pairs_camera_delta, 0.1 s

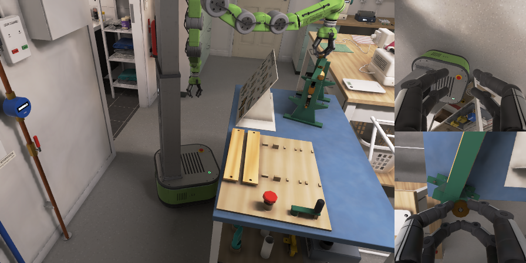R 672 -418 1472, -3 82 56, -99 -9 7, 18, tips 19 -16 144, 18 18 145, -18 5 140, -18 -4 140. L -24 -285 2132, -4 92 38, 91 -12 40, 40, tips 18 28 147, 18 -27 147, -18 -27 147, -18 27 147. Base. Camera 1574, 3 -82 -56

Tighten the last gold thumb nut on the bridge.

R: position x=+8 y=-1 z=+0 rotation rx=-1.1 ry=+23.1 rz=+15.8 grip=-15 thumb thumb_x=+0 thumb_y=+24 thumb_z=-12 index index_x=+0 index_y=-38 index_z=-23 middle middle_x=+0 middle_y=-23 middle_z=-14 ring ring_x=+0 ring_y=+22 ring_z=-14 | L: position x=+0 y=+0 z=+1 rotation rx=-0.1 ry=+0.0 rz=+0.0 grip=+1 thumb thumb_x=+0 thumb_y=+0 thumb_z=+0 index index_x=+0 index_y=+0 index_z=+0 middle middle_x=+0 middle_y=+0 middle_z=+0 ring ring_x=+0 ring_y=+0 ring_z=+0 | base forward=+0 left=+0 turn_left=+0.0
